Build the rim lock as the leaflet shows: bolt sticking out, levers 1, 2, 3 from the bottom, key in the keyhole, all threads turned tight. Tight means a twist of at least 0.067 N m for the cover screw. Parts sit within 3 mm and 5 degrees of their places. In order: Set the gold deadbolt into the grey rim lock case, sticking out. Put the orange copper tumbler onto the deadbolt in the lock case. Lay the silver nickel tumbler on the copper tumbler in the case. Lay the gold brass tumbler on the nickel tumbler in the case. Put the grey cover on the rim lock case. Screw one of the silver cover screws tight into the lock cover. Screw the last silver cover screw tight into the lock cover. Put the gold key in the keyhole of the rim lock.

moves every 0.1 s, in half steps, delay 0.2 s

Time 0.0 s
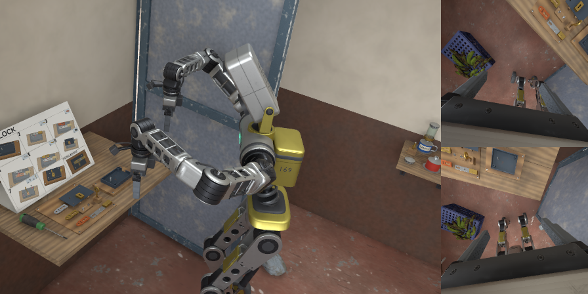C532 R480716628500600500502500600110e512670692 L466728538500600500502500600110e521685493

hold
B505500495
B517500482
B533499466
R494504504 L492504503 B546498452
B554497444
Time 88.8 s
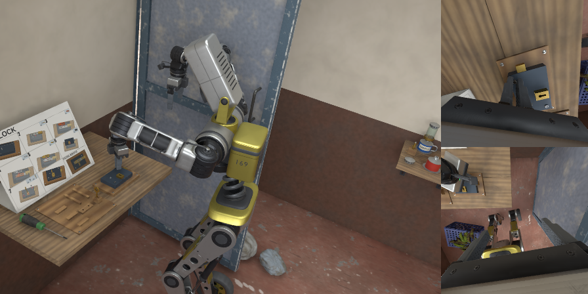C532 R482716673500600500528500596110e526676729 L429787641500600500543500410008e446697581

L501500498500618500500
L501500498500618500500e497508492
L501500498500620500500
L501500498500620500500
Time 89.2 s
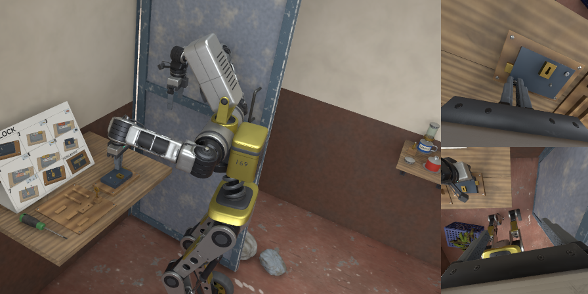C532 R482716674500600500528500596110e526676729 L429787642500600500458500409008e444701578

L501500498500618500500
L501500498500618500500
L501500498498618499500
L501500498498620499500
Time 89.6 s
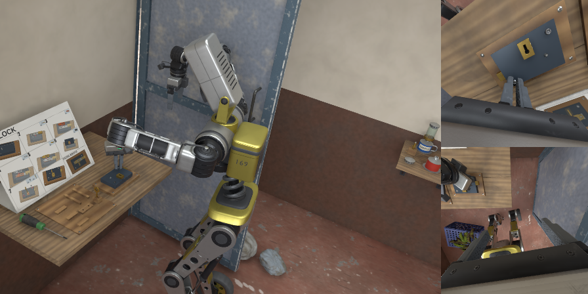C532 R483716674500600500528500596110e526676729 L430787642500600501403500475008e444703577

L501500498500620500500e500502496
L499500497500618500500
L499500497500618500500
L499500497500620500500
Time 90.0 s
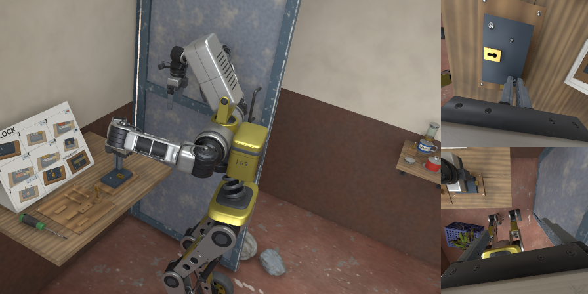C532 R483716674500600500528500596110e526676729 L430787642500600500419500559008e443705576

L498500499500620500500
L498500499499618502500
L498500499499618502500
L498498499500620500500
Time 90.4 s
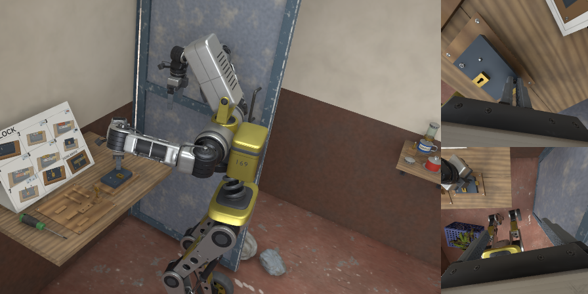C532 R483716673500600500528500596110e526676729 L430787642501600500494500600008e443708575

L498498499500620500500e500498500
L500498500500610500500
L500498500500570500500
L499498502500526500500
